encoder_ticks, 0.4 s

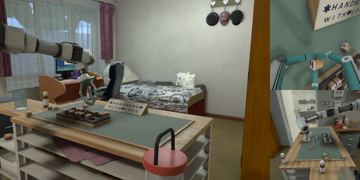R joints 71 54 -74 47 -118 109 -10, 476 -594 65, -48 -26 -84, -87 6 48, 19, tips 0 -6 200, 6 4 199, -31 18 202. Torso joints 523. Base. Camera -1010 -602 398, 97 -18 -17, -19 -98 0
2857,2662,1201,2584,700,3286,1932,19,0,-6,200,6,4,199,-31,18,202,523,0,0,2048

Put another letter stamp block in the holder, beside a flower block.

2766,3010,1251,2942,970,3087,1911,4,0,-4,199,3,2,199,-27,15,202,522,0,0,2048
